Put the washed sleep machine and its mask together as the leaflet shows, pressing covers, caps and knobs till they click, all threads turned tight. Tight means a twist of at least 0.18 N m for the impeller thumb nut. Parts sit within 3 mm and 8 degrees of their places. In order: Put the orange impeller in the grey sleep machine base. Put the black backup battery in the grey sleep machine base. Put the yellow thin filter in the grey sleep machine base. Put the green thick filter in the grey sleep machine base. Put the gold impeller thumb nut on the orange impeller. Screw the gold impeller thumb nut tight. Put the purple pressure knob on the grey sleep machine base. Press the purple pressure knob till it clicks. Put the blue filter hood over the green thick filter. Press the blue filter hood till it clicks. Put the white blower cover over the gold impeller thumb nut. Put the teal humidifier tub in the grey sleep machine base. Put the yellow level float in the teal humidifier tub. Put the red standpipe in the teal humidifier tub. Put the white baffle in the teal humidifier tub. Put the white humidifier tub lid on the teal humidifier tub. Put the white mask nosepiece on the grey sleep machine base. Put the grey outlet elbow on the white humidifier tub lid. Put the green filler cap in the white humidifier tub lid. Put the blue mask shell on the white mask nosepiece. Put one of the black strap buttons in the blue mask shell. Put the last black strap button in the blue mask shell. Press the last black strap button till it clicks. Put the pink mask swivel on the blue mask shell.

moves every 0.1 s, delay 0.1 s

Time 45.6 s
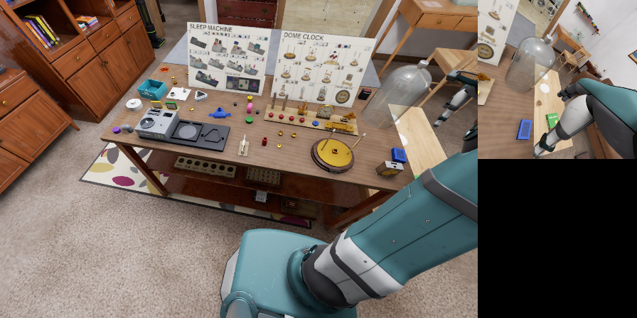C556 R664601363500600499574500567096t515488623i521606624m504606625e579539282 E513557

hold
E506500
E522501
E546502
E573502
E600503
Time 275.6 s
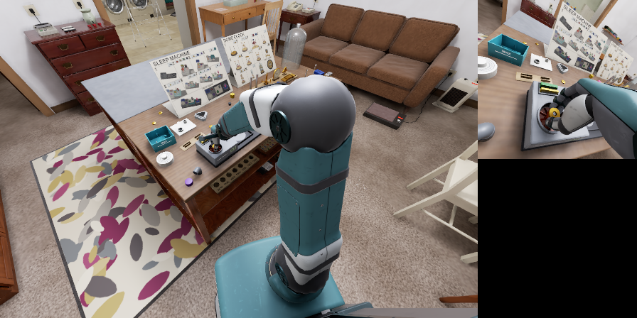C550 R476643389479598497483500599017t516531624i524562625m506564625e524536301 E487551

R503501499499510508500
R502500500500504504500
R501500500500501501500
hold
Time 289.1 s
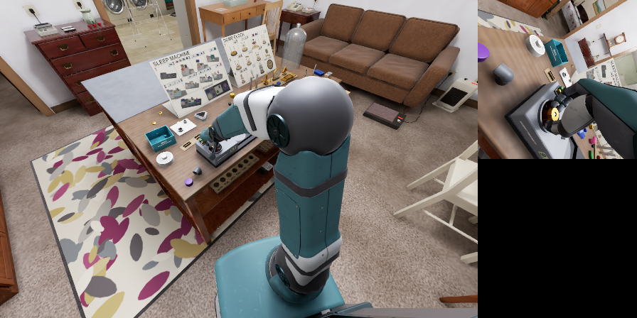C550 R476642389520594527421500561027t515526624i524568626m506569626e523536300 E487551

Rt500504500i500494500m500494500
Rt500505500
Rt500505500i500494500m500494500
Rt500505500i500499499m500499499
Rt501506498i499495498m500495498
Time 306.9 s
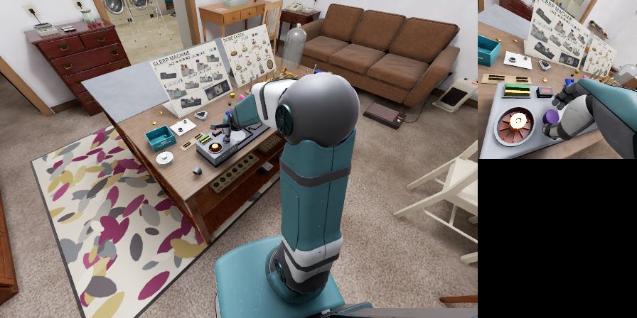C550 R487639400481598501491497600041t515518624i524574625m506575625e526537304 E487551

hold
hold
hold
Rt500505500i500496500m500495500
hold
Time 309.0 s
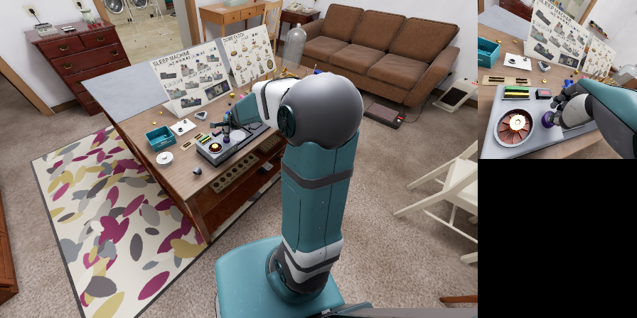C550 R487637400481598501491497600003t515540625i524565625m506551625e527537303 E487551

Rt501513495i499493499m499493497
R498501499500499500500t502523489i498487496m499488493
R496502499t503525488i498488496m498488493
R496504499500499500500t500513495i500496499m499492496
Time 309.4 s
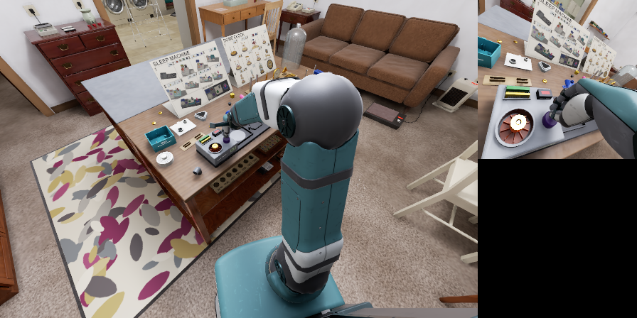C550 R487637400481598501490497599000t518548622i523558624m508548624e527537303 E487551

R497506499t498504499i500500501m498497499
R498507499t497495501i501504501m498502501
R499508499t498496501i500503501
R500511499t498497500i500502500
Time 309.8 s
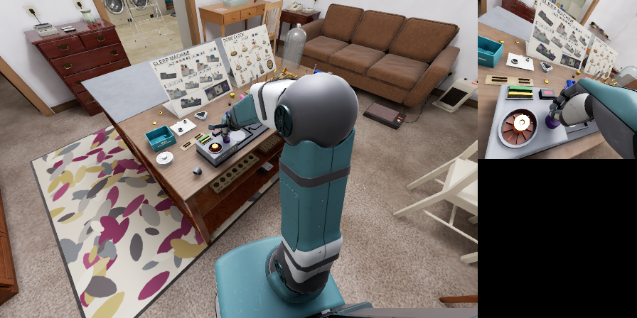C550 R485639400481598502490496599000t518547622i524561625m506546623e526537304 E487551

R501512499
R501512499t499509496i499494498m500499500
R501512498t500521490i498489496m500493497
Rt501525487i498487495m499491496
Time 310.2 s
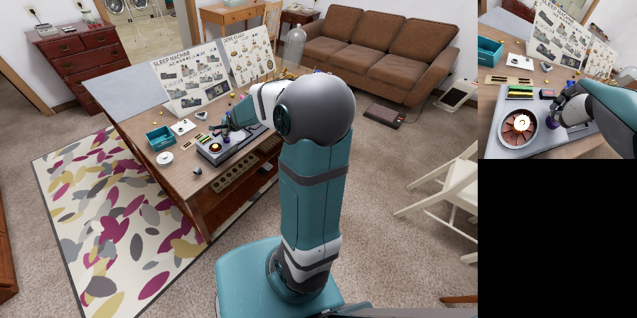C550 R485640401481598502490496599000t518549621i523559624m505545621e526538305 E487551

hold
Rt501516491m500498500
hold
R500507500
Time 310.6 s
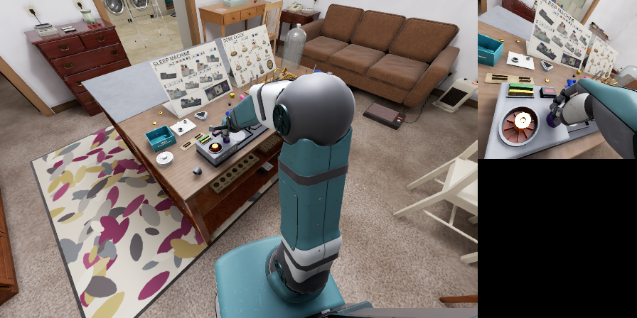C550 R486640400481598502490496599000t518556618i524561624m505537617e526538305 E487551

R500505499
R500501499
R500496499
R500492499
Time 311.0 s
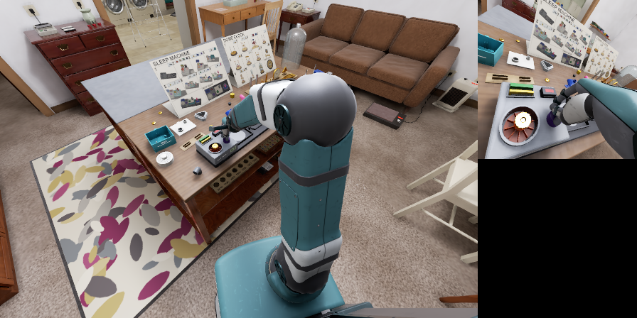C550 R486640400481598501490497599000t517556618i524561624m505538618e526537304 E487551

R499491499
R499494500
hold
R500499500
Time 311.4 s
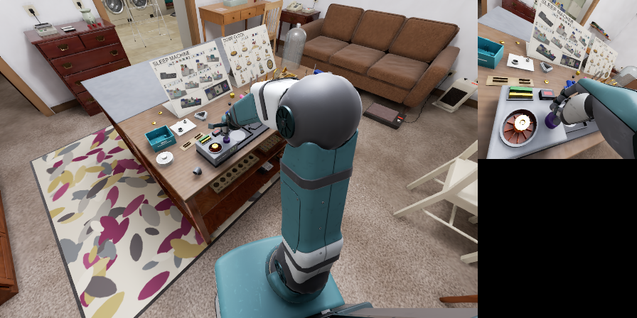C550 R485637399481598501490497599000t517557618i524561624m505538618e526537303 E487551

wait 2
Rt501510494i498489496m500502500
Rt499491501i500499499m500515504
Rt499473505i501511501m500530507
Rt498467506i501514502m501533507
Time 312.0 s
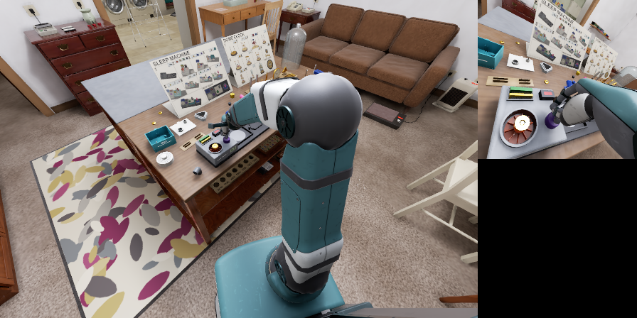C550 R485637399481598501490497599000t517553619i524562624m505544619e526537302 E487551

Rt497469504
Ri500506500m501511500
hold
Rt500497500m500502500
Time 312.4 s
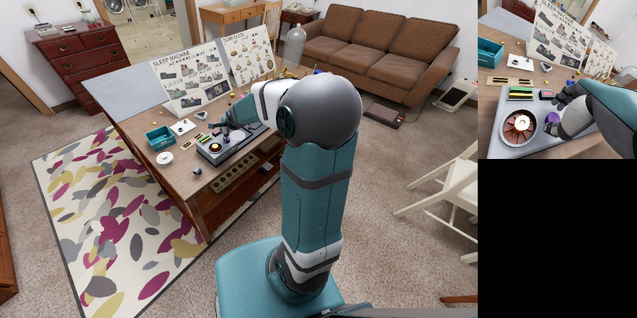C550 R485637399481598501490497599040t515520624i524575626m506574625e526537302 E487551

Rt501500501i499499500
hold
R501500500
R502500501
R503500501
R503500502500501500500
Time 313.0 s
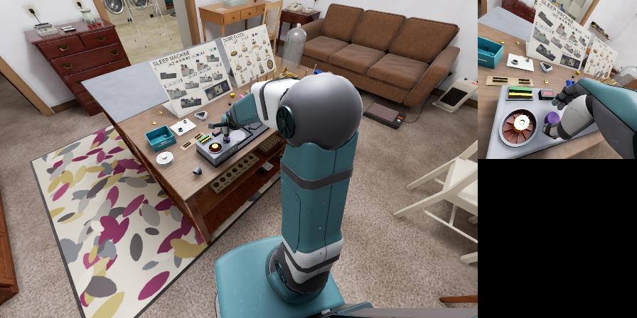C550 R486637400481598501490497599041t515519625i523574626m506575625e526537302 E487551

R504500502
hold
R502500501
hold
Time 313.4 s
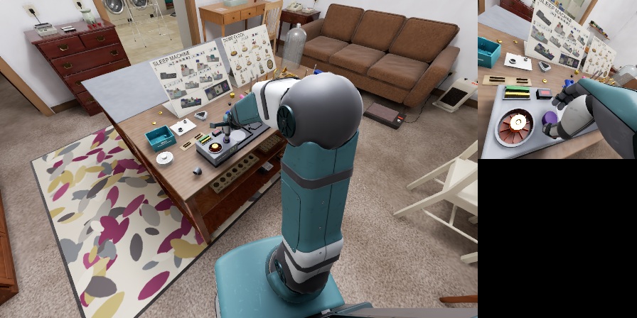C550 R487637400481598501491497600041t515519625i523574626m506575625e527537303 E487551

hold
hold
R500502500
R500505500
R500509500
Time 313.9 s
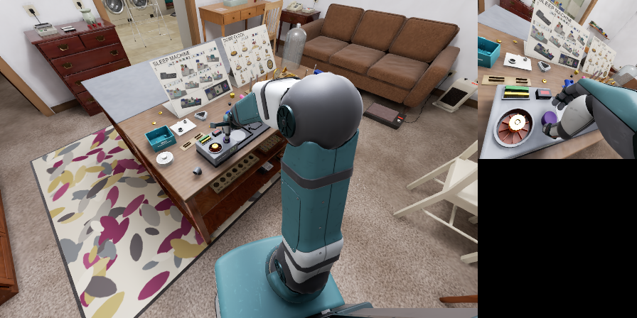C550 R487638400481598501491497600041t515519625i523574626m506575625e527537303 E487551

R500511500
R500510500
R501507499
hold
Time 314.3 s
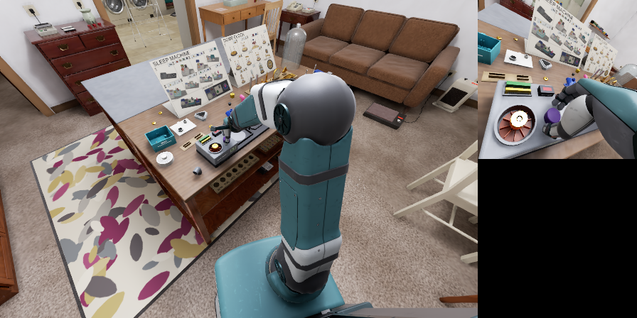C550 R487642400481598501491497600041t515519625i523574626m506575625e526538305 E487551

hold
hold
Rt500505500i500494500m500495500
hold
Rt500505500i500494500m500495500
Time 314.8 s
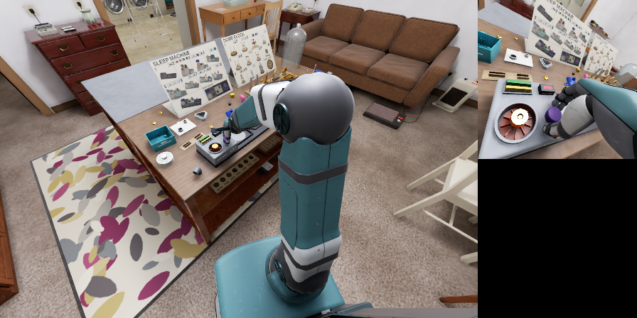C550 R487642400481598501491497600036t515521625i523571626m506573625e526538305 E487551

Rt500505500i500494500m500495500
R500500500t500504500i500499500m500495500
Rt500505500m500501500
Rt500503499i500496499m500498499
R499500500t500511497i499491498m500494498
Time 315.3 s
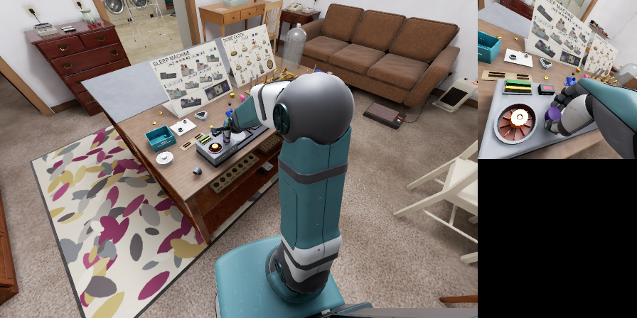C550 R487642400481598501491497600027t516527625i524569626m506570626e526538305 E487551

R499500500t501517495i499487497m500489497
Rt502520493i498487496m500489496
Rt502520494
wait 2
R500498499
R500497500
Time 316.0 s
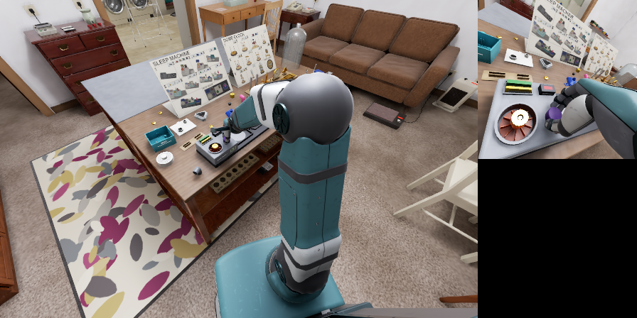C550 R487642400481598501491497600024t516528624i524566625m506568625e526538305 E487551

R500497500
R500496500
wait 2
Rt501515496i499491498m500492498
Rt500505499i500497499m500497499
R501497500t500499500i500501500m500501500
Rt500497500i500503500m500503500
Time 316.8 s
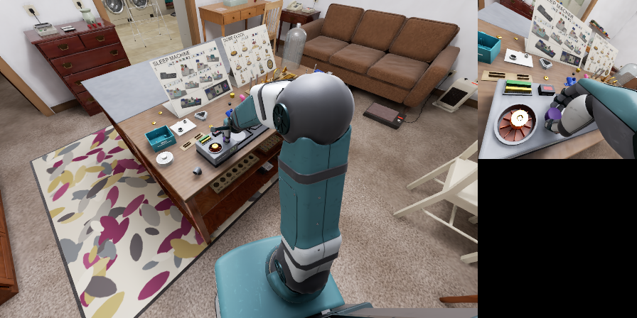C550 R487642400481598501491497600025t515527624i524566626m506568626e526538305 E487551

Rt500496500i500505500m500505500
Rt500493500i500508500m500508500
Ri500506500m500504500
R500500499t500496500
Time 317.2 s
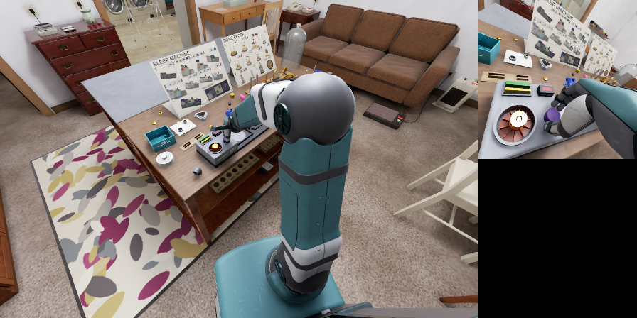C550 R487641401481598502491497600035t515522625i524571626m506573626e526538305 E487551

Rt500499500
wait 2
R500499500
R500497500
R500492500
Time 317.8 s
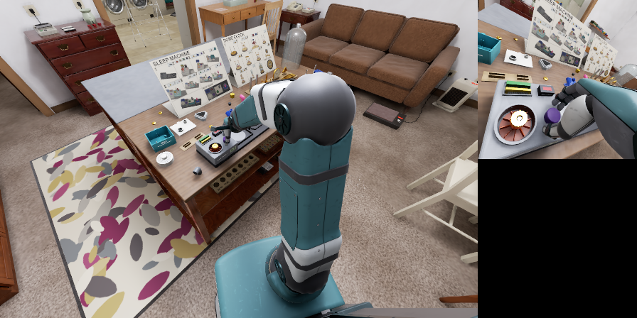C550 R487641400481598501491497600041t515519625i524575626m506575626e526538305 E487551

R500487500
R500482500
R500480500
R500482500
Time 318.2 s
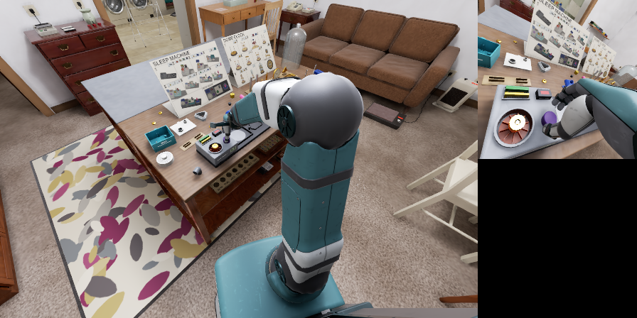C550 R487636400481598501491497600041t515519625i524575626m506575626e527537302 E487551

R501487500
R500493500
hold
hold
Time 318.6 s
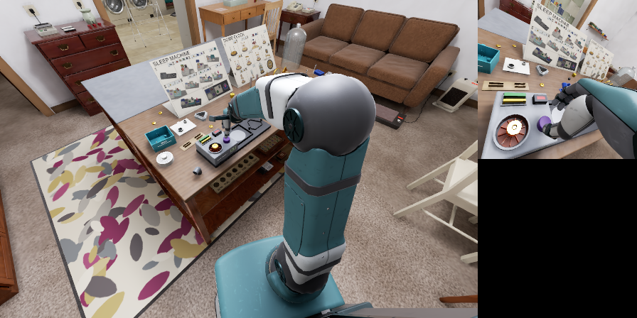C550 R487630400481598501491497600041t515519625i524575626m506575626e528535299 E487551

hold
Rt500499500i500502500
Rt500493501i500509502m500505501
Rt500482501i499520501m500515501
Rt500474499i497522499m499525500
Rt500476497i497520497m498525499
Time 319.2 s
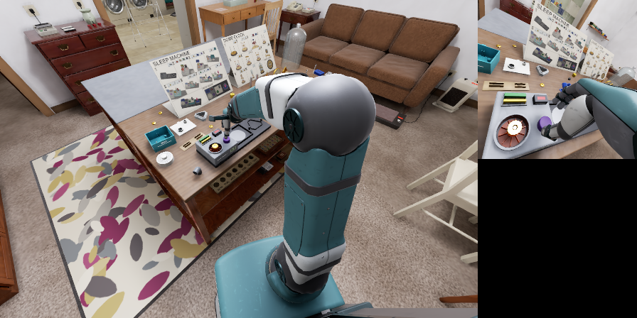C550 R487630400481598501491497600057t515511626i524585627m506581627e528535299 E487551

Ri498512497
Rm499508499
hold
Ri500501500
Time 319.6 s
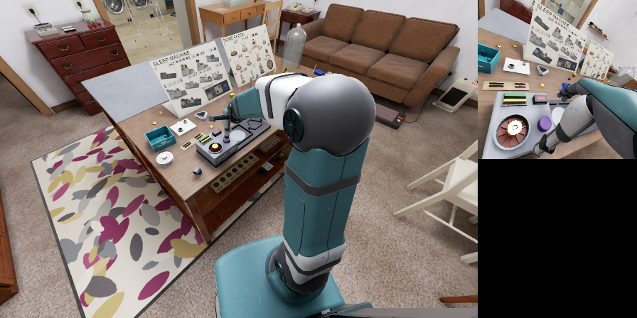C550 R487630400481598501491497600096t515488623i521605624m504606626e528535299 E487551

hold
hold
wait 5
R494499496500499500500t500517502i500486501m500489500
R486499490500497500500t500518502i500485501m500488500
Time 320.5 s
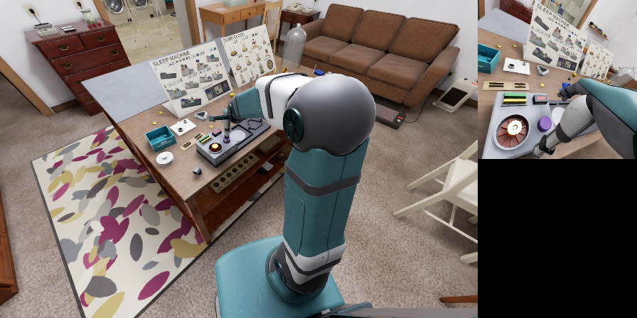C550 R487630400481598501491497600096t515487623i521606624m504606625e528535299 E487551

R475498482500494500500t500515501i500487500m500489500
R465498474500491500500t500511500i500489500m500488500
R459498466500489500500t500505500i500495500m500488500
R457498461500488500500t500505500i500495500m500489500
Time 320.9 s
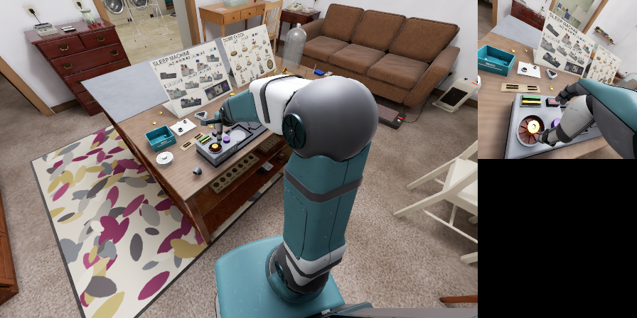C550 R477630393481598500482497598069t515506625i521588625m504592625e527535296 E487551

R457497458500487500500t500504500i500496500m500495500
R458497456499487500500t500502500i500498500m500500499
R460497454499488500500t500509499i500494499m500498499
R463498453499488501500t500502500i500498500m500498500
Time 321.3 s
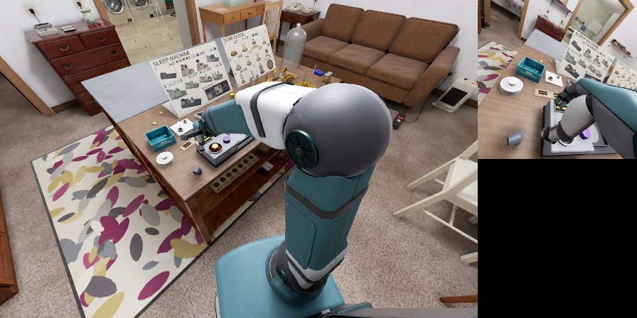C550 R460628376482598497464497593056t515512625i521582625m504582625e526533290 E487551

R466497451500487501500t501510499i500493500m500495500
R468497450500487500500t500497500i500502500m500500501
R471497449499487500500t500496500m500501500
R474498448499487500500i500504500
